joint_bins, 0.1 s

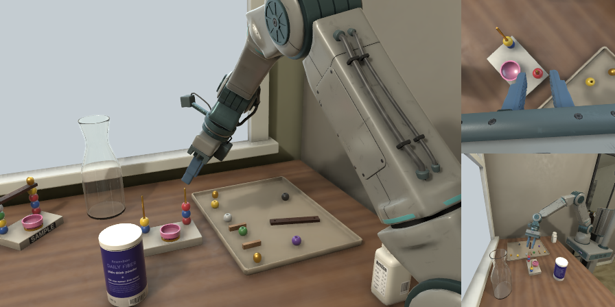R joints -18 36 -19 90 51 44 98, 684 141 150, 31 40 -86, 80 -60 1, 31. Torso joints 487. Base. Camera -185 346 541, 88 -30 -36, -33 -94 -2

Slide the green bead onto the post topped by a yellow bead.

133 129 131 126 127 134 115 71 128 128 128 128
